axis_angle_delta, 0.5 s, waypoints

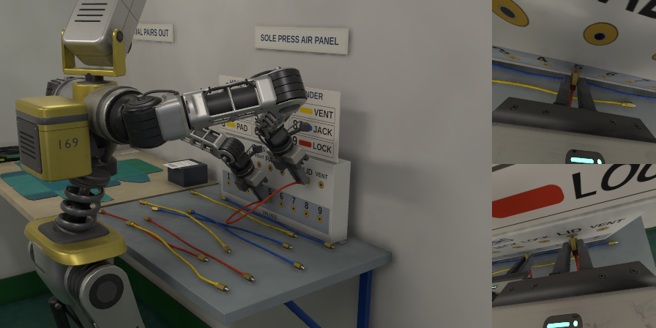R 580 -143 173, 57 -2 -82, -4 -100 0, 15. L 585 25 72, 58 -3 -82, -5 -100 0, 15. Base. Camera -528 -1244 617, 61 75 -25, 77 -63 1

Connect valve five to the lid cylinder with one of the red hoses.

right position: 2.0 -0.5 0.0; rotation: 0.19 -0.98 -0.09 2.4; gripper: 0.0
left position: 2.2 0.3 0.0; rotation: -0.31 -0.94 -0.11 2.4; gripper: 0.0
base: 0.0 0.0 0.0
